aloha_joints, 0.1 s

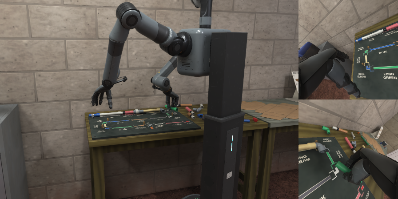R joints 81 21 -109 91 -103 91 -3, 363 -59 83, 0 -1 -100, 8 -100 1, 13, tips 16 30 123, 25 59 124, 6 59 125, -13 42 56. L joints 21 120 -79 121 -31 -12 138, 385 451 180, 0 1 -100, -99 -13 0, 96, tips 17 13 122, 29 -106 123, 6 -107 125, -18 -107 121. Torso joints 782. Base. Camera -882 1126 543, 76 -60 -23, -62 -78 0
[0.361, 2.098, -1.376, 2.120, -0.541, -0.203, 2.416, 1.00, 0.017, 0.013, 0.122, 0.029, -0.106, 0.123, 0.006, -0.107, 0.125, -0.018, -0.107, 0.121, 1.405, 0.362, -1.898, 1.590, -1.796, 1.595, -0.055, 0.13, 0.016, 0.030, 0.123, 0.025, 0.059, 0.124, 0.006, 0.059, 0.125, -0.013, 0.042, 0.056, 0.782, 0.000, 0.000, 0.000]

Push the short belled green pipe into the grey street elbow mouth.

[0.359, 2.098, -1.374, 2.121, -0.539, -0.204, 2.413, 1.00, 0.017, 0.013, 0.122, 0.029, -0.106, 0.123, 0.006, -0.107, 0.125, -0.018, -0.107, 0.121, 1.380, 0.397, -1.872, 1.513, -1.738, 1.601, -0.035, 0.00, 0.021, 0.060, 0.111, 0.024, 0.043, 0.118, 0.006, 0.043, 0.117, -0.013, 0.042, 0.056, 0.782, 0.000, 0.000, 0.000]
